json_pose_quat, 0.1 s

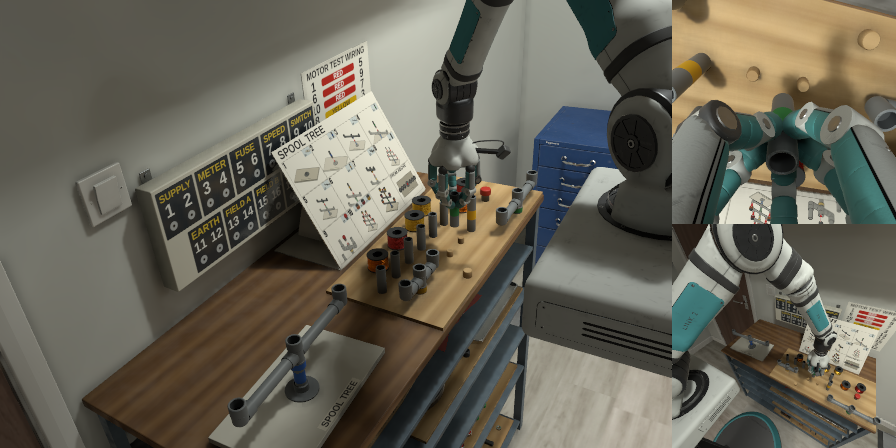R 470 -311 139, 0 0 -100, 67 74 0, 13, tips 0 -15 146, 13 -5 146, 8 12 146, -9 12 146, -15 -5 146. Base. Camera 12 757 767, 51 -70 -50, -84 -54 -10
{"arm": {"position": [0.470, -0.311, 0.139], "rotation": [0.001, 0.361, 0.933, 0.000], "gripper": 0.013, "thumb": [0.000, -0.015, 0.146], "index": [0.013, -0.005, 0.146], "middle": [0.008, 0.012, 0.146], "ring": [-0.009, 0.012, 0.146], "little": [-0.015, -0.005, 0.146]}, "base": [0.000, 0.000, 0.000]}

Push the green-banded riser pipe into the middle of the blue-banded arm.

{"arm": {"position": [0.469, -0.258, 0.152], "rotation": [0.000, 0.368, 0.930, 0.001], "gripper": 0.000, "thumb": [0.000, 0.002, 0.135], "index": [-0.013, 0.004, 0.128], "middle": [-0.007, -0.010, 0.128], "ring": [0.006, -0.009, 0.128], "little": [0.010, 0.003, 0.129]}}
